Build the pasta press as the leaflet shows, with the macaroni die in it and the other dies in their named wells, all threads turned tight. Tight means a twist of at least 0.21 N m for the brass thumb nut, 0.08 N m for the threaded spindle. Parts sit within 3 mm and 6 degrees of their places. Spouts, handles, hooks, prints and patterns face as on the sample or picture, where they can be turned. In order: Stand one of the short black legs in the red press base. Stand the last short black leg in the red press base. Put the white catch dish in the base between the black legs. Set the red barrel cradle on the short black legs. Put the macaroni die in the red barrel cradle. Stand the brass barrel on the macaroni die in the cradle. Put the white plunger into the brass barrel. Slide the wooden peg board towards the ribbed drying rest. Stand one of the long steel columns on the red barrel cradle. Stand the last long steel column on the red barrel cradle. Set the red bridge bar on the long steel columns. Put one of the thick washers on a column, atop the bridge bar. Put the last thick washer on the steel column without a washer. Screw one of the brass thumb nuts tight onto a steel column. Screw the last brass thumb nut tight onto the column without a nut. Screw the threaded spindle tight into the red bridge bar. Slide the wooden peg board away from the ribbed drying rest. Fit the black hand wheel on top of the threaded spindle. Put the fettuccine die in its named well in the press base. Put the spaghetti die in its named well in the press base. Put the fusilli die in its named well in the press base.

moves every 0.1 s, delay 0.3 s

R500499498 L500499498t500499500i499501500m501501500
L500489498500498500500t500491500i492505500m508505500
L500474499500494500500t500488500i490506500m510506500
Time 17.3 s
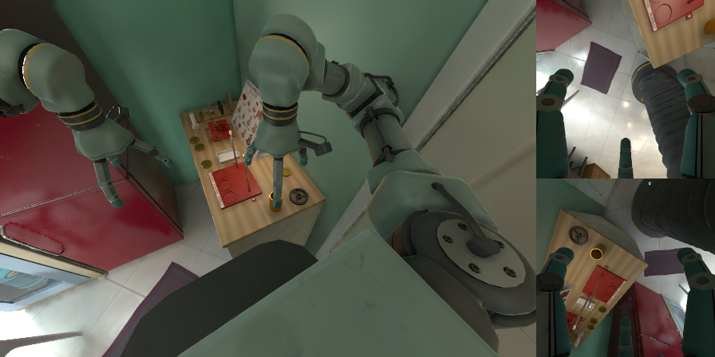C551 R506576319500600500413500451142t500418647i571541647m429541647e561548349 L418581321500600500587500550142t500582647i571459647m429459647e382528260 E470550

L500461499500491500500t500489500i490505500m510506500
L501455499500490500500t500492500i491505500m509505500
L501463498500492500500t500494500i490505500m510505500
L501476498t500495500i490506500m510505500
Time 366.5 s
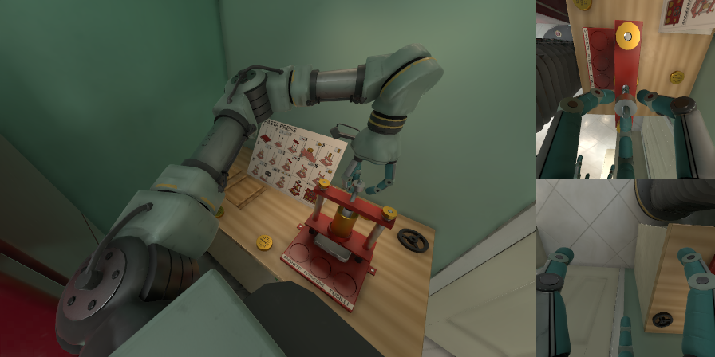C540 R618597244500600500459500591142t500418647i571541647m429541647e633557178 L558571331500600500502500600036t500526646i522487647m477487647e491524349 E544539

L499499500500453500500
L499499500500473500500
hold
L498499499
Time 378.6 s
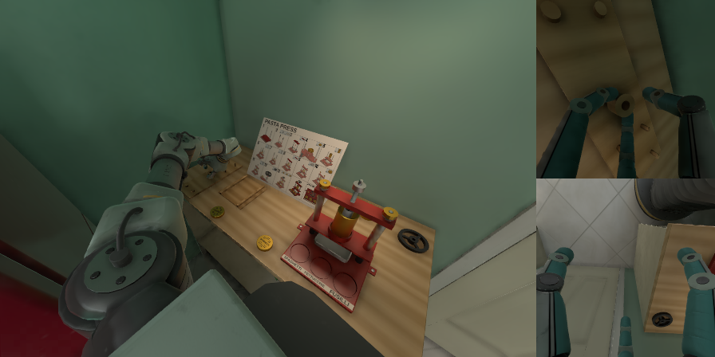C540 R618597244500600500459500591142t500418647i571541647m429541647e634557178 L428635430443577529432436535036t500534646i521492650m480492650e436560352 E544539

hold
hold
hold
hold
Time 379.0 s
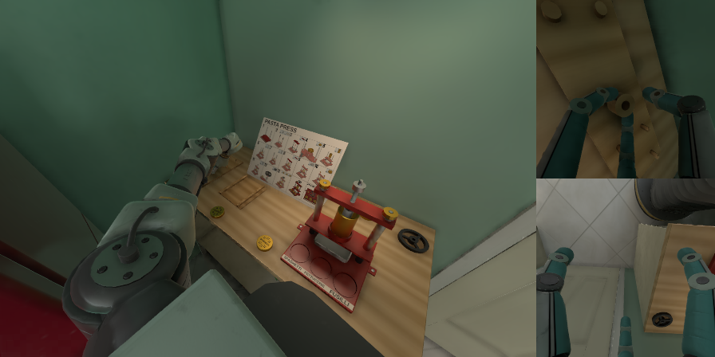C540 R618597244500600500459500591142t500418647i571541647m429541647e633557178 L428636439443577529432436535036t500534646i521492650m480492650e450566355 E544539

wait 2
L500497497
Li491502497m509502497
Li500500501m501500500
L500490497t500502500i501499500m499499500
L500478497t500503500i502498500m498498500
L500467498t500505500i503498499m497498499
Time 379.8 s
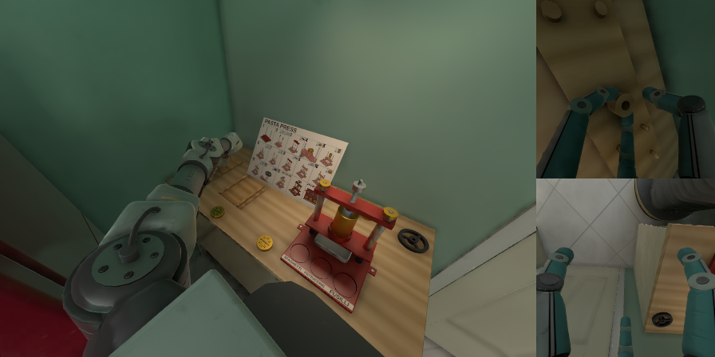C540 R618597244500600500459500591142t500418647i571541647m429541647e634557178 L428635439443577530432436535036t500534646i522492650m480492650e452567355 E544539

L500462497t500508500i507494498m492494498
L499468497t500507500i510491497m488491497
L500479497t500503500i507493497m492493497
Lt500498500i503496498m496496498
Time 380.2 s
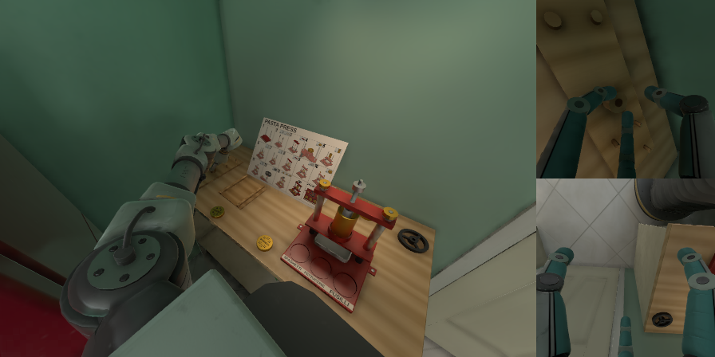C540 R618597244500600500459500591142t500418647i571541647m429541647e634557178 L428629439443577530432436535043t500538646i524491650m477490650e449563355 E544539

Lt500495500i500498499m500499499
Lt500493500i499499499
Lt500494500
Li499500500m501500500
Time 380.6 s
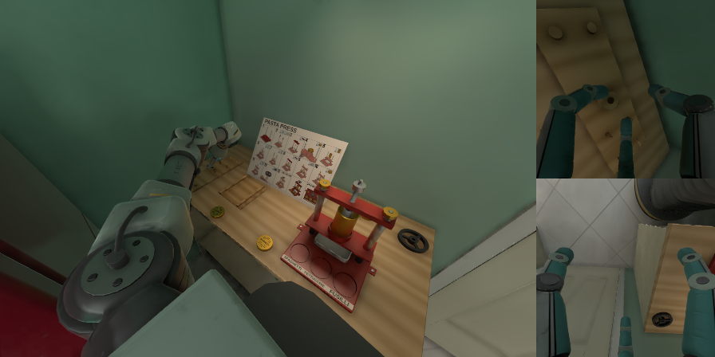C540 R618597244500600500459500591142t500418647i571541647m429541647e634557178 L428623439443577530432436535059t500542647i531483647m469483647e446558355 E544539

R500497498 L500496498t500498500
R500491498e500493502 L500490498e506495501
R500483499e500484502 L500481498e506486501
R500473499e500474502 L500472498e506476501
